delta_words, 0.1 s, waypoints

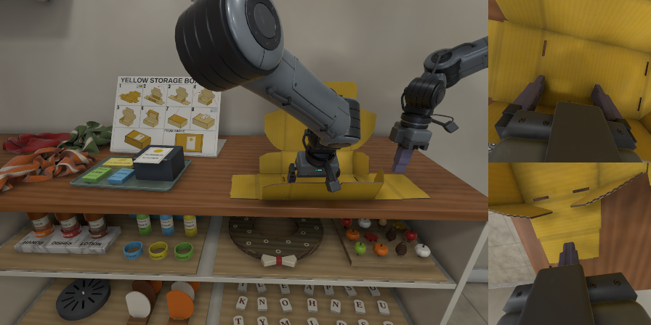R 434 325 672, -8 100 0, 0 0 100, 0. L 178 363 643, 0 88 47, 100 0 0, 94. Base. Camera 383, 0 41 91, 100 1 0

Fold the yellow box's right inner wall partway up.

R right 27 down 8 near 1 cw 1 tipleft 1 open 40 L down 10 away 3 tipaway 0 B500500500
